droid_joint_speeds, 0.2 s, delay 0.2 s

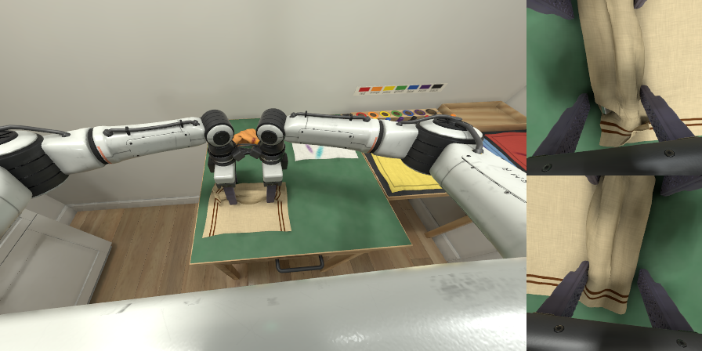R joints 73 21 -88 92 73 -86 -17, 447 -58 816, 0 0 -100, 100 -2 0, 70. L joints 77 21 -94 91 78 -82 -20, 453 63 816, 0 0 -100, -100 2 0, 73. Torso joints 364. Base. Head -6 54. Camera 142 -7 1323, 58 -6 -81, -10 -100 0

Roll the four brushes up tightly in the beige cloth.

[0.00, -0.01, 0.00, -0.04, 0.01, 0.00, -0.03, 0.49, 0.00, -0.01, 0.00, -0.04, 0.01, 0.00, -0.02, 0.46, 0.000, 0.000, 0.000, 0.00, 0.00, 0.00]
